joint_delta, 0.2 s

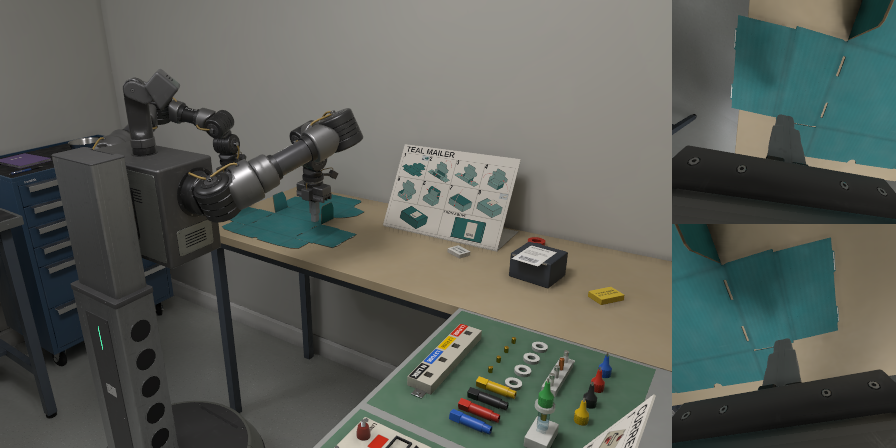R joints 113 28 -113 107 -70 14 -12, 524 -197 932, 4 4 -100, -1 -100 -4, 0. L joints 113 25 -113 106 -69 14 -10, 525 179 932, 5 -5 -100, 0 -100 5, 0. Torso joints 662. Base. Camera -850 -1339 1607, 74 57 -37, 60 -80 -3

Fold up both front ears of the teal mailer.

R496521500586493485558500 L494518503586489484560501 T498 B500500500
